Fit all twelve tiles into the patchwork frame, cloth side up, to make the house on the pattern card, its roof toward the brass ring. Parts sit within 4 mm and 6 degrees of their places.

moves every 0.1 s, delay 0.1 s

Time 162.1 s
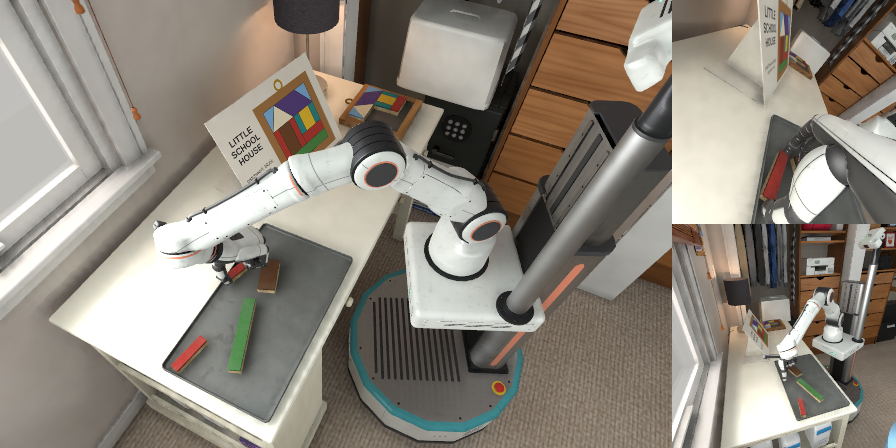C553 R448737399499600500567500574056t522513677i522619678m509561597r486557587l470557578e523635392

Rm500500496r499501496l500501497
hold
R500494500m500501496r499501496l500501497
R500485500
R502478502
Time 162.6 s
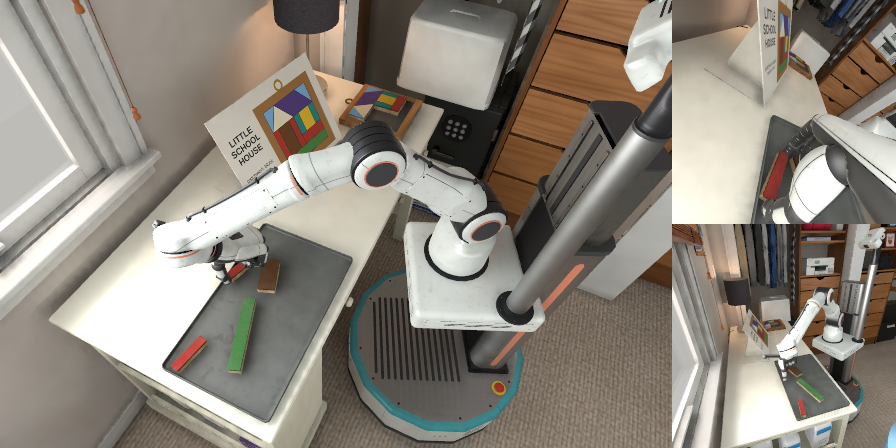C553 R448736399499600500567500574056t521513677i522619678m509562591r486558581l469558574e523635392

R504475504500501500500m500502498r500502499l500501499
R509476512500503500500
R517479524501506500500
R524485535500508499500r500502499
R528491540500509499500
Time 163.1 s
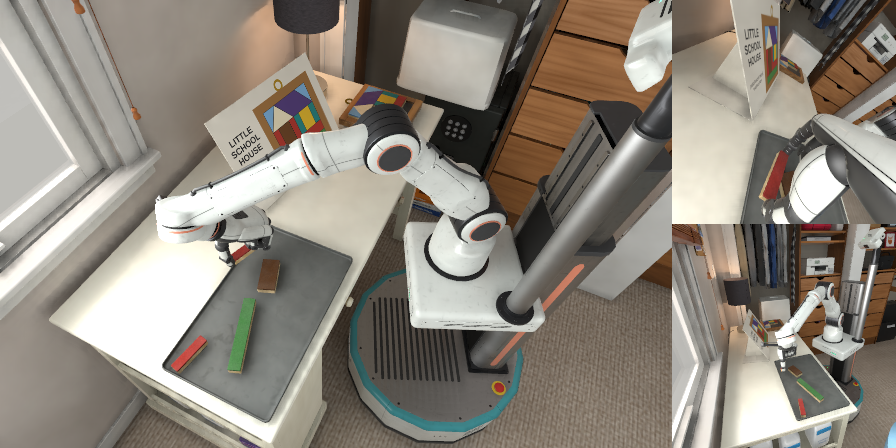C553 R453724406498600501571501570057t521513677i522619678m509564589r486560580l469560573e529628395

R530496543500510499500
R531498542500511499500
R531498543501511499500
R530499542501510499500
R531499543501510499500
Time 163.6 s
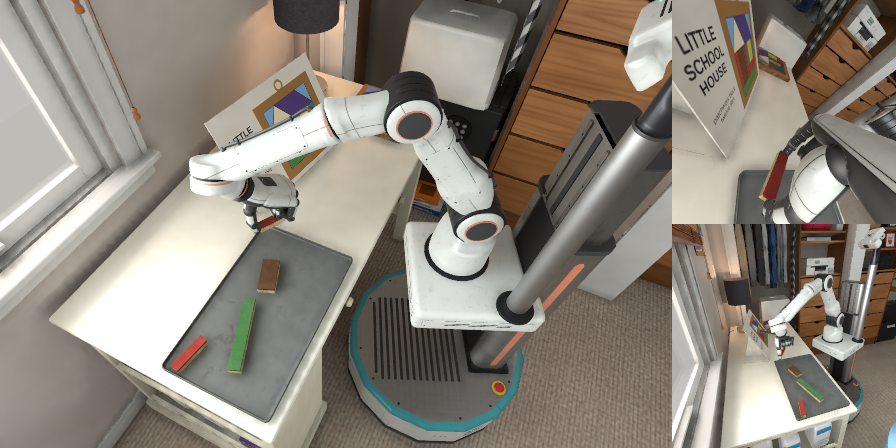C553 R469722429499600500583501555057t521513677i522619678m509564589r486561579l469560572e539619406

R530499542501510499500
R531499542501510499500
R531499542500510499500
R530499542500510499500
R530499543501510499500
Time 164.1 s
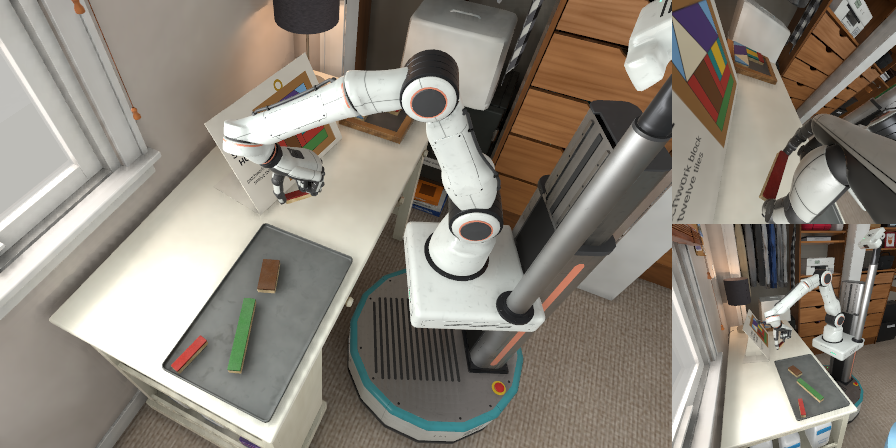C553 R486722452499600500592501539057t521513677i522619678m509564589r486561579l469560572e548614415

R530499542501510499500
R530500541501510499500
R530499543501510500500
R530499542501510500500
R530499542501510499500
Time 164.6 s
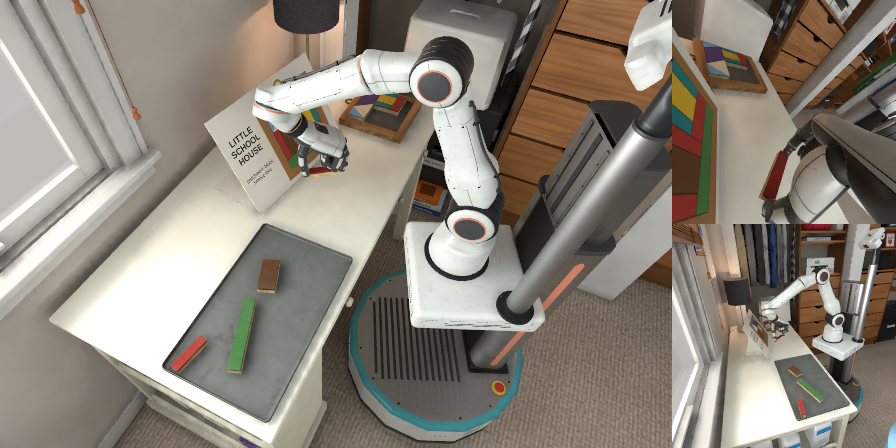C553 R502722475498600500598502521057t521513677i522619678m509564589r486561579l469560572e554612423

R529500542501510499500
R530500542501510499500
R530500542501510499500
R529499542501510499500
R530499542501510499500
